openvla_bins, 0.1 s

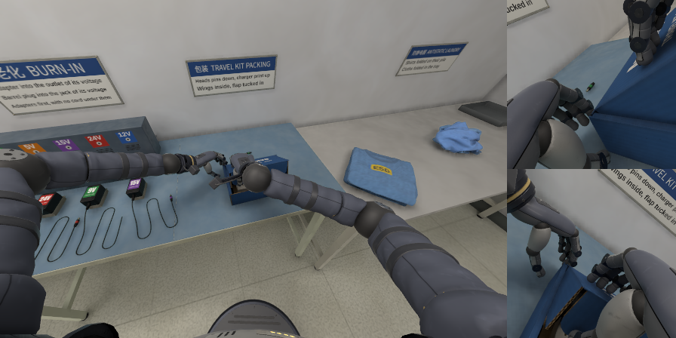R -62 17 631, -15 44 89, -27 -88 39, 63, tips 15 6 124, 21 84 125, 4 85 125, -12 84 121, -28 87 110. L -141 4 738, 43 53 73, -47 82 -32, 40, tips 15 -19 124, 21 -74 125, 4 -74 125, -12 -75 122, -28 -77 109. Head 1 46. Camera 587, 0 -70 -72

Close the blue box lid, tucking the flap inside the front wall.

128 131 129 136 126 130 124 128 129 128 128 128 128 128 128 128 128 128 128 128 128 128 128 128 128 128 128 128 106 128 128 128 128 128 128 128 128 128 128 128 128 128 128 128 128 128
